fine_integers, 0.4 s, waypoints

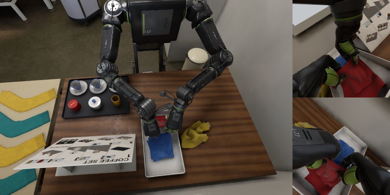R 604 -56 70, -31 7 -95, 94 15 -29, 0, tips 17 44 122, 21 59 124, 5 58 124, -13 55 122, -28 57 109. L 606 8 70, 7 -19 -98, -94 32 -13, 0, tips 15 -39 125, 24 -52 126, 5 -52 126, -13 -47 121, -28 -49 110. Base. Camera 776 -124 802, -44 5 -90, 9 100 1
60379,-5558,7004,-18704,-21562,2191,0,1668,4418,12164,2111,5908,12448,466,5831,12412,-1251,5527,12165,-2806,5725,10937,60607,806,6954,17739,-25168,3015,0,1452,-3893,12507,2412,-5166,12613,482,-5169,12612,-1281,-4735,12117,-2792,-4882,10952,0,0,0

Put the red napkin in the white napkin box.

61219,-5728,6069,-18608,-21642,2219,0,1725,5630,11647,2091,5100,12206,412,5549,12304,-1252,5521,12167,-2800,5721,10938,61246,646,6072,18018,-24915,2811,0,1733,-6439,11439,1995,-3734,11975,450,-4408,12272,-1280,-4771,12113,-2784,-4879,10952,-2,0,-2
